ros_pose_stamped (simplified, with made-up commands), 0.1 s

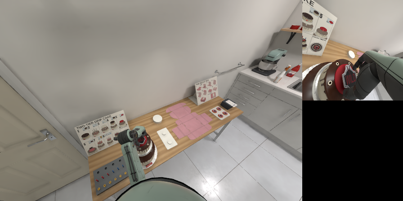R 505 192 1042, 1 -21 -98, 100 -2 1, 47, tips 19 10 149, 19 99 150, 8 53 83, -13 50 74. Base. Head 13 42. Camera 111 19 1816, 72 17 -67, 22 -97 0
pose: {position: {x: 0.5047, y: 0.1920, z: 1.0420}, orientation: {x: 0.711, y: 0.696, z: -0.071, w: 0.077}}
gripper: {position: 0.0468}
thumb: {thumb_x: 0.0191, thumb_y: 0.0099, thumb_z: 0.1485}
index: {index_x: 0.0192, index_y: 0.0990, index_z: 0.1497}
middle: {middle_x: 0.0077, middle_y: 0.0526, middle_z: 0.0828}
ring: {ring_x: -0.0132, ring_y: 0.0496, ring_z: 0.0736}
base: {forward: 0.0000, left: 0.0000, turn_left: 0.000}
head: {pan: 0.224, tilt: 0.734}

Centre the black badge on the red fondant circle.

pose: {position: {x: 0.5067, y: 0.1925, z: 1.0350}, orientation: {x: 0.710, y: 0.696, z: -0.071, w: 0.077}}
gripper: {position: 0.0321}
thumb: {thumb_x: 0.0198, thumb_y: 0.0146, thumb_z: 0.1486}
index: {index_x: 0.0195, index_y: 0.0945, index_z: 0.1497}
middle: {middle_x: 0.0077, middle_y: 0.0526, middle_z: 0.0832}
base: {forward: -0.0001, left: 0.0000, turn_left: 0.000}
head: {pan: 0.223, tilt: 0.734}
